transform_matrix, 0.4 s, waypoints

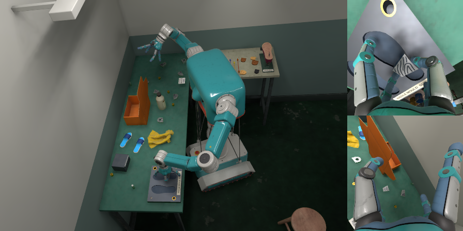R 339 -384 399, 76 10 -64, 5 -99 -10, 113, tips 0 -63 124, 95 0 109, 0 63 124, -95 0 109. L 475 340 32, 1 0 -100, -36 -93 0, 36, tips 0 24 122, 76 0 121, 0 -25 122, -76 0 121. Base. Camera 459 1187 1598, -8 -63 -77, -95 29 -14
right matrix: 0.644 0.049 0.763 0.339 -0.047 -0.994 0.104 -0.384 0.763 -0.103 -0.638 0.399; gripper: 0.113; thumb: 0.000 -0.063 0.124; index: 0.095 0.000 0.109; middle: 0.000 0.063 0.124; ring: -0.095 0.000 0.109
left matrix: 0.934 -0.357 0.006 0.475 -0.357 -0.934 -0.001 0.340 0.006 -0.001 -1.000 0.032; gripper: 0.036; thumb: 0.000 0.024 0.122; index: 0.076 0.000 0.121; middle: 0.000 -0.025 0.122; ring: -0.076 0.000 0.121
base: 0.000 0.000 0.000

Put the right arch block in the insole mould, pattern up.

right matrix: 0.742 -0.125 0.659 0.308 -0.241 -0.966 0.088 -0.467 0.625 -0.224 -0.747 0.341; gripper: 0.096; thumb: 0.000 -0.055 0.123; index: 0.096 0.000 0.109; middle: 0.000 0.055 0.124; ring: -0.096 0.000 0.109
left matrix: 0.934 -0.357 0.008 0.475 -0.357 -0.934 -0.001 0.341 0.008 -0.001 -1.000 0.051; gripper: 0.053; thumb: 0.000 0.034 0.122; index: 0.085 0.000 0.116; middle: 0.000 -0.034 0.122; ring: -0.085 0.000 0.116
